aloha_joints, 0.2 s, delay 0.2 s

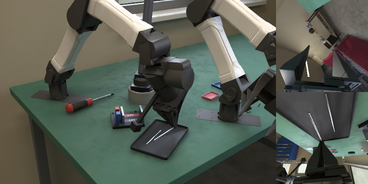R joints 65 37 76 57 57 -87, 206 145 33, -44 35 -83, -47 -88 -13, 2. L joints -57 -35 154 30 20 -24, 274 348 109, 89 -36 -29, 17 84 -51, 75. Camera 957 234 482, -88 -23 -42, -25 97 0
[-1.000, -0.616, 2.683, 0.518, 0.345, -0.427, 1.00, 1.131, 0.653, 1.331, 0.997, 0.990, -1.511, 0.02]

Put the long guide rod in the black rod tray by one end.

[-1.000, -0.616, 2.683, 0.518, 0.345, -0.427, 1.00, 1.131, 0.660, 1.341, 0.978, 0.992, -1.515, 0.00]
